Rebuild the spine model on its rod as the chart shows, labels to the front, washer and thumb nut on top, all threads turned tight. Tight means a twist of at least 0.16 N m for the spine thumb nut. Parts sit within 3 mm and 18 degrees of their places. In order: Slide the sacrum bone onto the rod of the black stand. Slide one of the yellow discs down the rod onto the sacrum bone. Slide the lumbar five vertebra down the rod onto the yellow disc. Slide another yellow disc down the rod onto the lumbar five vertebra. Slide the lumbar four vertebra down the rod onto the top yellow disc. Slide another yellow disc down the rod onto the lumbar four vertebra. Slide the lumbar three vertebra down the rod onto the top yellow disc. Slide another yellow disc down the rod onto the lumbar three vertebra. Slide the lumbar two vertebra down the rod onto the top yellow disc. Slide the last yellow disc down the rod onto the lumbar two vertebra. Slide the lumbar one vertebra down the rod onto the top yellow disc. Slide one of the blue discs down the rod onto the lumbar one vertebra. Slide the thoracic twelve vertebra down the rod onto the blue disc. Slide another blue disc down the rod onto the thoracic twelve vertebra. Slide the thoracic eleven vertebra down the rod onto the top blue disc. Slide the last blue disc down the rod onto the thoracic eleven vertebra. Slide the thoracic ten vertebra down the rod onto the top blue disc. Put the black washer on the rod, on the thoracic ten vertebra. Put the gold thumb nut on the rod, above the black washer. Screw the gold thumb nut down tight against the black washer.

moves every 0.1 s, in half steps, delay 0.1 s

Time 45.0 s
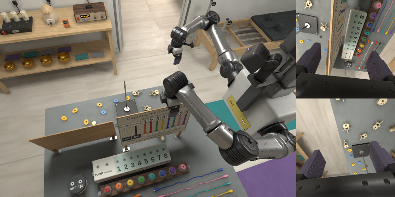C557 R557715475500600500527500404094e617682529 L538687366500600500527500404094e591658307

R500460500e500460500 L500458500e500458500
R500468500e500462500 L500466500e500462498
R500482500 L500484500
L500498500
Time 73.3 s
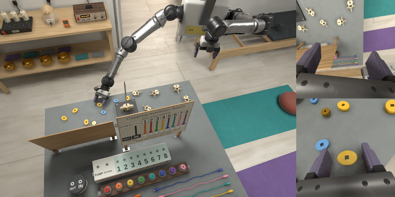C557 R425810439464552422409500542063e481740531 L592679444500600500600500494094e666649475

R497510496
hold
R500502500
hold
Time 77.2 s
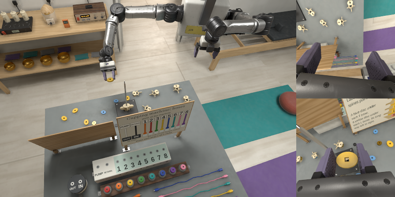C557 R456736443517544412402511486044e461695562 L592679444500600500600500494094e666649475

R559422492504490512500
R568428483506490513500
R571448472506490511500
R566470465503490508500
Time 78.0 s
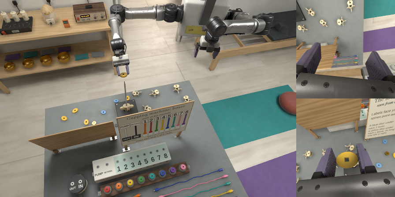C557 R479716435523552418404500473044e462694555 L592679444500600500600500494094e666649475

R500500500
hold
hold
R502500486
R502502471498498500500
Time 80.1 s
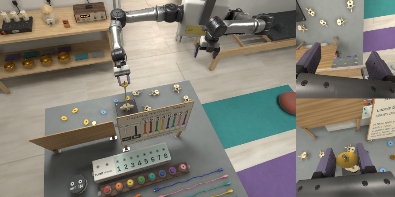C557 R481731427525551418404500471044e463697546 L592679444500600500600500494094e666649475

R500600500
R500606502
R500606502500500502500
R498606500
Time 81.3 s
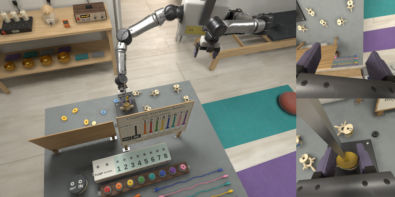C557 R481790427525551418404500471044e472729538 L592679444500600500600500494094e666649475

R500510502
hold
hold
R500502500500500500525
hold
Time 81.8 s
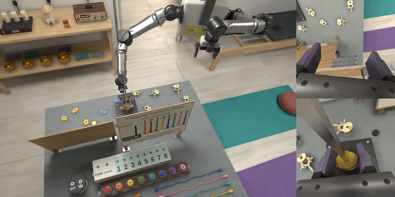C557 R481792427525551418404500471044e473731538 L592679444500600500600500494094e666649475

hold
hold
hold
hold
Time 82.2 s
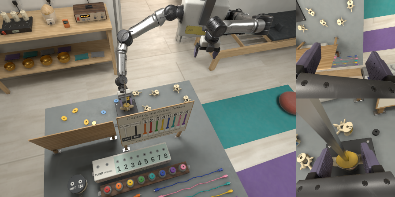C557 R481792427525551418404500471064e474732538 L592679444500600500600500494094e666649475

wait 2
R498498502
R496494513
R494490529
R491482552
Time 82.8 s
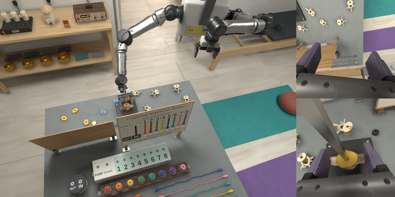C557 R480791428525551418404500471069e473731539 L592679444500600500600500494094e666649475

R491474570500498500500
R503468584500490500500
R520466588500482500500
R539468575500478500500
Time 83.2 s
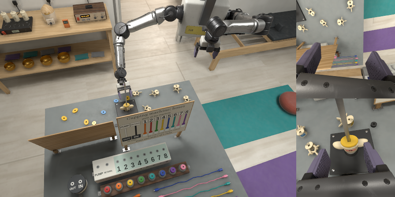C557 R479786443527551418405499468069e467724552 L592679444500600500600500494094e666649475

R552472555500474498500
R566478525500472498500
R574484496500474500500
R580490465500470500500
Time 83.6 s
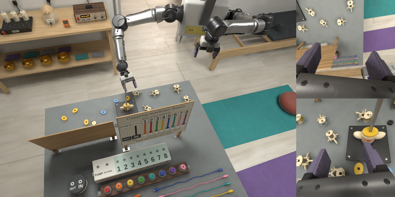C557 R490780455541551425412500452069e464717561 L592679444500600500600500494094e666649475

R583496446500466498500e519540433
R588502437500466500500
R591504439500466500500
R594508447500466500500
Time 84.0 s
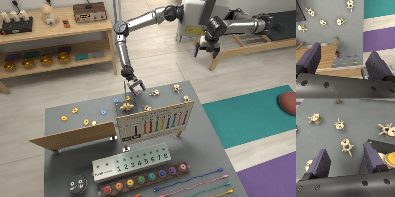C557 R508779445558551436426499432069e468723548 L592679444500600500600500494094e666649475

R597510455500466500500
R598514460500466500500
R598514462500466500500
R600516466500466500500
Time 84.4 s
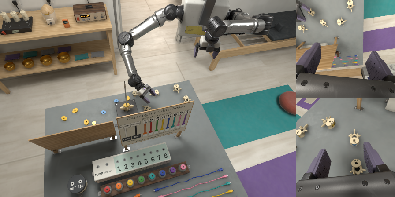C557 R529781434572551454447499415069e477734532 L592679444500600500600500494094e666649475

R601516470500466500500
R601520472500464500500
R599524474500466500500
R598532477500468500500
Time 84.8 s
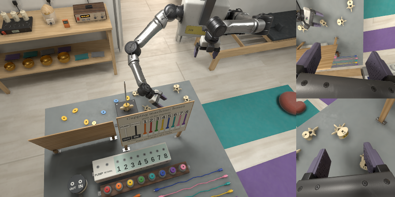C557 R551785427582551475471499404069e491741515 L592679444500600500600500494094e666649475

R590540480500468500500
R574544484500474500500
R557546488500482502500
R536542495500490502500
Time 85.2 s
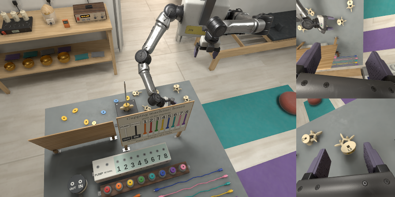C557 R571793423586551495494500400069e511746501 L592679444500600500600500494094e666649475

R520530499
R508516501500498500500
hold
R500500498
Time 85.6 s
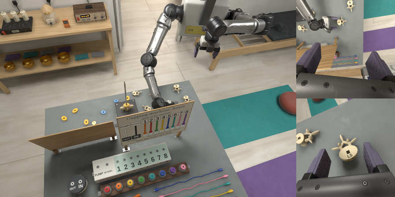C557 R576800422586551499499500400069e519748497 L592679444500600500600500494094e666649475

hold
R498498500
R494486499
R490474497500498500500
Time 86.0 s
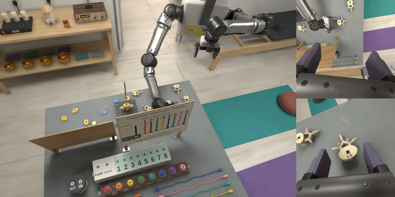C557 R576800422586551499499500400069e519747497 L592679444500600500600500494094e666649475

R487470496500496502500
R490476497500496502500
R500496498500496500500
R508518499500496500500
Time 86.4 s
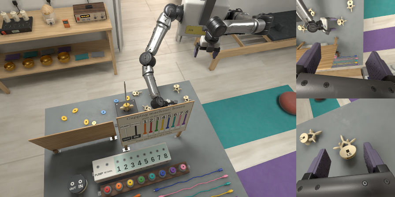C557 R574794422585552501502500400069e516745497 L592679444500600500600500494094e666649475

R514528502500496500500
R512528502500496500500
R508518501
hold
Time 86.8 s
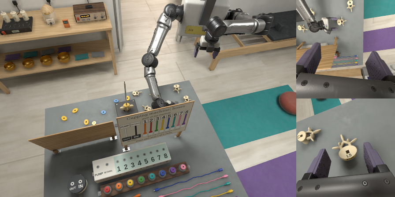C557 R576799422585552504505500400069e522746495 L592679444500600500600500494094e666649475

hold
hold
R508510499
R516520500
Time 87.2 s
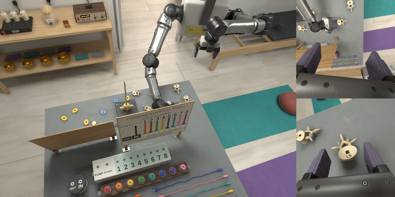C557 R576800422585552504505500400069e523746495 L592679444500600500600500494094e666649475

R523528503
R521534503502500500500
R516532500
R512524498
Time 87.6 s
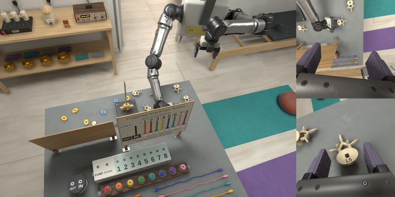C557 R580806422586552504505500400069e529748493 L592679444500600500600500494094e666649475

R506514499
hold
hold
hold
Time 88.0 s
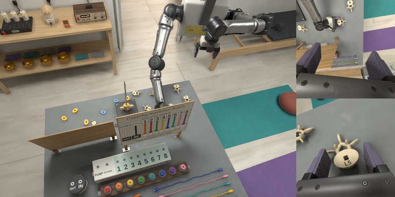C557 R582809422586552504505501400069e534749492 L592679444500600500600500494094e666649475

R500500500500500500469
hold
hold
hold
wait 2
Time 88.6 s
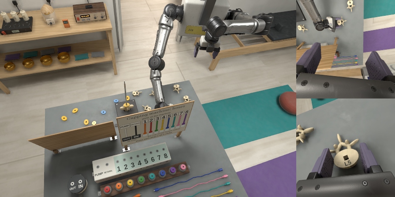C557 R582809422586552504505501400052e534749492 L592679444500600500600500494094e666649475

hold
hold
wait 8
R498486500
R496468501
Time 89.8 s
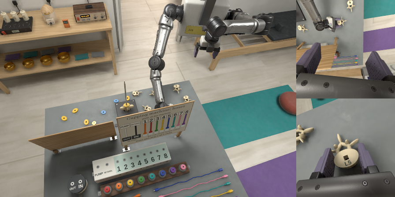C557 R582809422586552504505501400049e534749492 L592679444500600500600500494094e666649475

R488448500
R482430500500502500500
R468416502500510500500
R456410502500518498500e403468531
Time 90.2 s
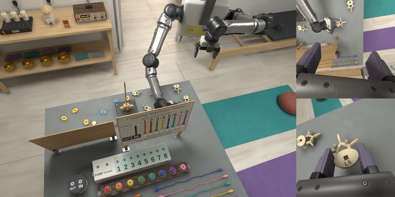C557 R579796422585552503503500400049e523746495 L592679444500600500600500494094e666649475

R446410501500526498500
R444412502500532498500
R440414502500536498500
R438416502500536500500
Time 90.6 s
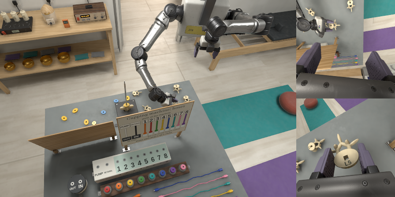C557 R567777422584552484482500402049e501739503 L592679444500600500600500494094e666649475

R436416501500538500500
R436416501500538498500
R434418503500536498500
R434418503500536500500
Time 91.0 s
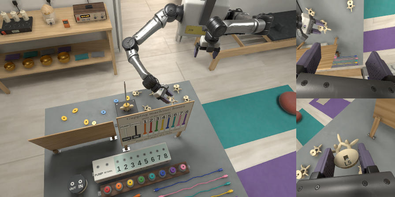C557 R553758423576551461454500411049e485728513 L592679444500600500600500494094e666649475

R434416501500538500500
R436416501500538500500
R436416503500538500500
R434416503500538500500
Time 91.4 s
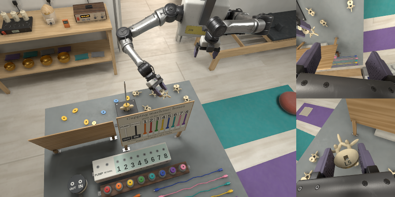C557 R539740423562552441431500428049e474715523 L592679444500600500600500494094e666649475

R430418504500538500500
R428420504500538498500
R420428503500538498500
R412438504502538500500
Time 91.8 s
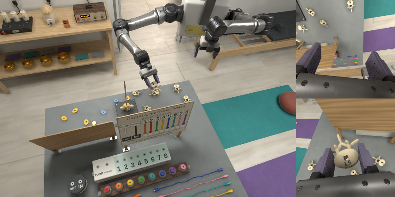C557 R523722424543551425413500450049e468705531 L592679444500600500600500494094e666649475

R404450505502538500500
R400462506500538500500e487476536
R396480508500538500500e489482536
R398490508500536500500e490490534
